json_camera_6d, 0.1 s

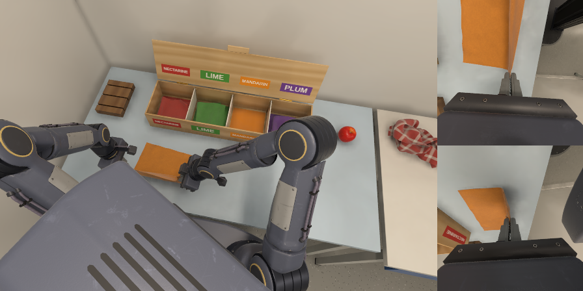R -128 117 940, -48 29 83, -22 87 -44, 2. L -340 76 959, 10 47 88, -22 87 -44, 2. Base. Camera 1003, 0 -43 -90
{"right": {"position": [-0.128, 0.117, 0.940], "rotation": [0.846, 0.396, 0.357, -0.224, 0.872, -0.436], "gripper": 0.002}, "left": {"position": [-0.340, 0.076, 0.959], "rotation": [0.971, 0.149, -0.187, -0.218, 0.871, -0.440], "gripper": 0.002}, "base": [0.000, 0.000, 0.000]}

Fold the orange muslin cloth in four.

{"right": {"position": [-0.125, 0.107, 0.944], "rotation": [0.845, 0.411, 0.342, -0.241, 0.865, -0.441], "gripper": 0.000}, "left": {"position": [-0.336, 0.064, 0.964], "rotation": [0.969, 0.159, -0.189, -0.229, 0.865, -0.446], "gripper": 0.000}, "base": [0.000, 0.000, 0.000]}
